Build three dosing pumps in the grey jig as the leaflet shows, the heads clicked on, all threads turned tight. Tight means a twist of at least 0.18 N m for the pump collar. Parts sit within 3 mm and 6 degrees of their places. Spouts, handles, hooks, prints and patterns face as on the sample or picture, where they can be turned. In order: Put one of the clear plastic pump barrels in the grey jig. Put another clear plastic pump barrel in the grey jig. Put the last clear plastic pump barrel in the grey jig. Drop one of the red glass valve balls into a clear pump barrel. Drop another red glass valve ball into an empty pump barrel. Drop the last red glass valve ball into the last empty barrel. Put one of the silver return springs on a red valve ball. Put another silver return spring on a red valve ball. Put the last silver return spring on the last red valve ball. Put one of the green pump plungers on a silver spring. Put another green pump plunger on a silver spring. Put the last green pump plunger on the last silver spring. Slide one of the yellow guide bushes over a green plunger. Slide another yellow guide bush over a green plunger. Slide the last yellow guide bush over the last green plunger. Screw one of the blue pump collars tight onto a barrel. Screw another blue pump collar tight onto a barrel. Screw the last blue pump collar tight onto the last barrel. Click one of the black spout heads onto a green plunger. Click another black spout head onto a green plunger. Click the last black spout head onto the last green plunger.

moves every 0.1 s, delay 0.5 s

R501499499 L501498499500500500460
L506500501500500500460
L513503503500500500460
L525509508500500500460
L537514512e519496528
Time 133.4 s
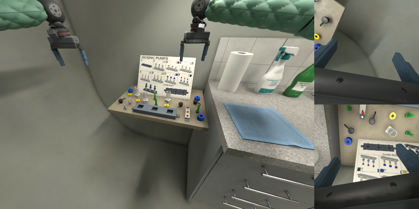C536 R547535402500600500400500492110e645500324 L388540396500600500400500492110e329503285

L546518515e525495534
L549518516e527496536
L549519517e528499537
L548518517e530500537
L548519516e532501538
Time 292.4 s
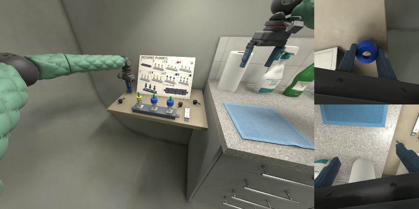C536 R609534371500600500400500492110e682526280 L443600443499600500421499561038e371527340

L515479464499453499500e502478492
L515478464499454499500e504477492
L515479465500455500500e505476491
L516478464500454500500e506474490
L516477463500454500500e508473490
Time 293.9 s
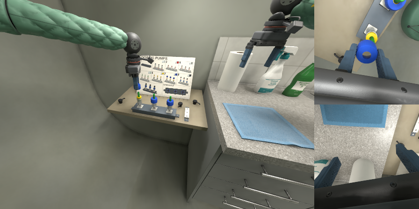C535 R609534372500600500400500492110e682526281 L470568387500600500505500400038e368484317

L499503498
L499507499500500499500
L500509499
L499512499
L499513499
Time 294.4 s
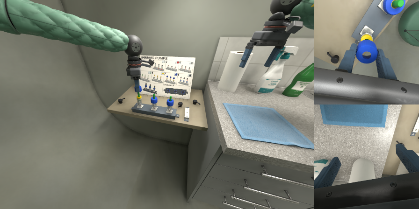C536 R609534372500600500400500492110e682526281 L471570385500600500511500401038e369483317

L499513499
L499513499
L499510499
L499506499501504500500
L499503498501522500500e501510508
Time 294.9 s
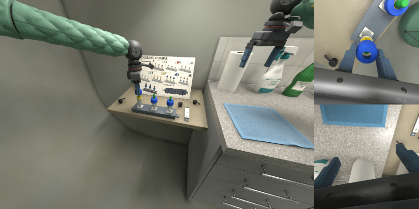C536 R609534372500600500400500492110e682526281 L471575385501600500511500401038e368485318

L499502499500542500500
L499501499500551500500e495524512
L499501499500553500500
L500500499500554500500e497522511
L500501499500553500500
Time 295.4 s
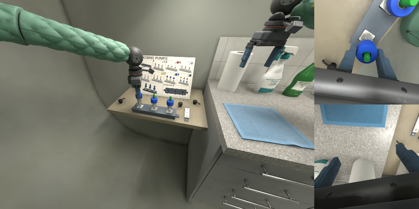C536 R609534372500600500400500492110e682526281 L471581385500600501504501400038e368488320

L499501499500553500500e498521510
L499501499500554500500
L499500499500555500500e499519509
L500499499500554500500
L500499499500553500500e499518508
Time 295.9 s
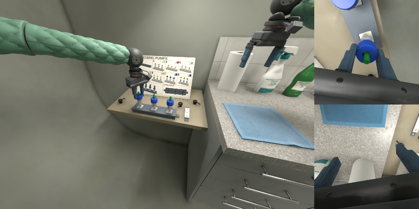C536 R609534372500600500400500492110e682526281 L472583385500600500420500439038e364498324

L500499499500553500500
L500499498500553499500e499517507
L499499498500553499500
L499499498500553500500e500515506
L500499499500552500500
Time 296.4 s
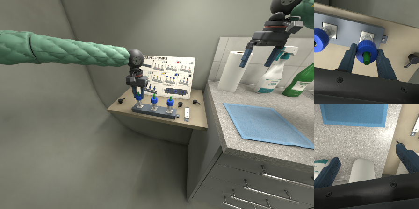C536 R609534372500600500400500492110e682526281 L472583385499600500407500537038e361508327

L500499499500552500500e502515507
L499499499500554500500
L499499499500554499500e501516506
L499500499499554499500
L499499498500553500500e501513505
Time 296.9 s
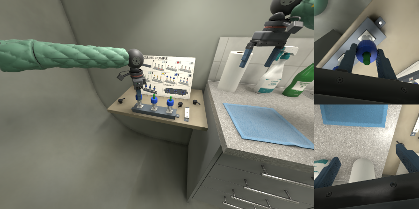C536 R609534372500600500400500492110e682526281 L472583385499600501482499598038e359515328

L500499498500554500500
L500499499500554500500e502512505
L499500499500554500500
L499499499500553500500e502513505
L499499499500553500500
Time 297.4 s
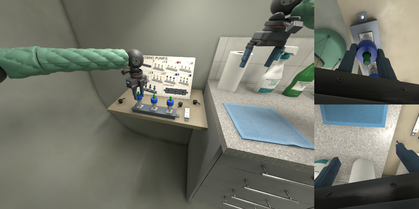C536 R609534372500600500400500492110e682526281 L472584385500600500574500568038e358522330

L499499499500553500500e502513505
L499499499500551500500
L500499499500531500500e503506504
hold
hold
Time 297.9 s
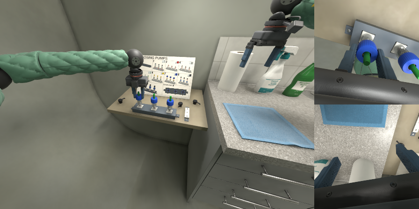C536 R609534372500600500400500492110e682526281 L472584385500600501596500474038e357528331

hold
L499499499500478500510
L499499499500456499509e503496501
L499499499500449499500
L499499499500448500500e503493501
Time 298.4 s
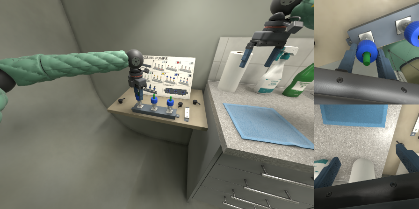C536 R609534372500600500400500492110e682526281 L472584385500600501566500425038e357531332

L499498499500447500500
L500498499500446500500e504491501
L499500499500448500500
L499498499500448500500e505491501
L499499498500447500500
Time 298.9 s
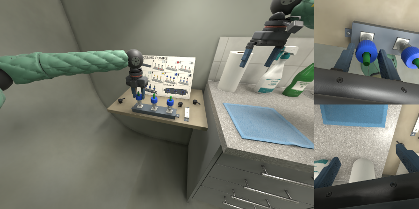C536 R609534372500600500400500492110e682526281 L471584385500600500597500477047e356529331

L499498499500447500500e505491501
L499498499500448500500
L499498499500446500500e505491501
L499499499501448500500
L499499499501448500500e506491501
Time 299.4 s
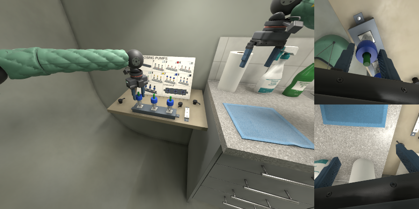C536 R609534372500600500400500492110e682526281 L471584385500600500571500570047e357523330

L500499499500448499500e506489500
L499498499500447499500
L499498499500448500500e507490501
L499498499500446500500
L500498499500448500500e507487500
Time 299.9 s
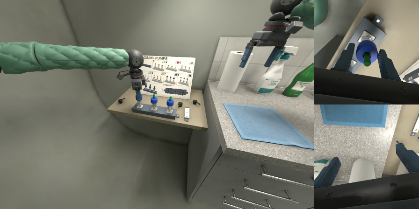C536 R609534372500600500400500492110e682526281 L471584385499600500479499598047e358517329

L499499499500447499500
L499499499500448500500e508487500
L499499499500447500500
L500498499501447500500e510486500
L499499498501454500488
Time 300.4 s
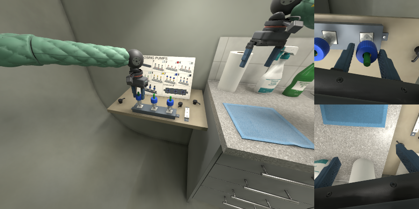C536 R609534372500600500400500492110e682526281 L471584385500600500406500534047e360510327

L499498498500492500500e504500503
L499499499500532499500
L499499500500552500500e497520509
L499499500500555500500e499518509
L500499499500555500495
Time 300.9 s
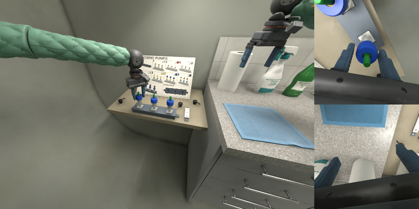C536 R609534372500600500400500492110e682526281 L472584385500600500419500441047e363501325

L500499499500555500500e499519508
L500499499500556500500
L500499499500556499500e499518507
L499499499500554499500
L500499498500555499500e499517506
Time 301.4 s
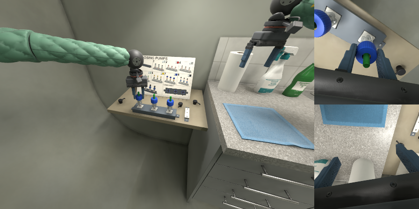C536 R609534372500600500400500492110e682526281 L472584385500600500400500503038e362506326

L500499498500554500500
L500499499500554500500e501516507
L499499499500556500500
L499499499500554499500e500514505
L499499499500554500500
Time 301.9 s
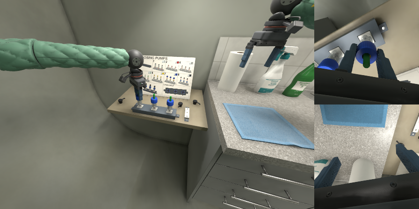C536 R609534372500600500400500492110e682526281 L471584385500600500453500588038e359514328

L500499498500556500500e502514506
L500499498500554500500
L499499499500555500500e502513505
L499500499500555500500
L499499499500554500500e502512505
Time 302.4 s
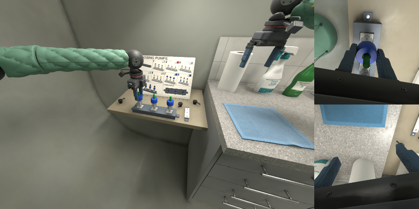C536 R609534372500600500400500492110e682526281 L471584385500600500552500586038e358521329

L499499499500554500500
L499499499500555500500e503511505
L499499499500555500500
L500499499500551500500e503511505
L500499499500532500500
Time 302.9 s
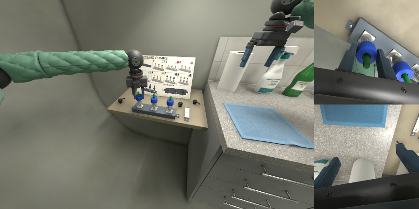C536 R609534372500600500400500492110e682526281 L472584385500600501600500499038e357527331

L499499499500511500500
hold
hold
L499499499500477500510
L499499499500455500509e503494501
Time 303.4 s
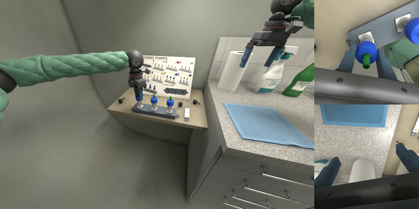C536 R609534372500600500400500492110e682526281 L472585385500600500556500417038e357532332

L500498499501448499500
L500497498501446499500e504493501
L499499498500445500500
L499499499500445500500e505493502
L499499500500445500500e505490501
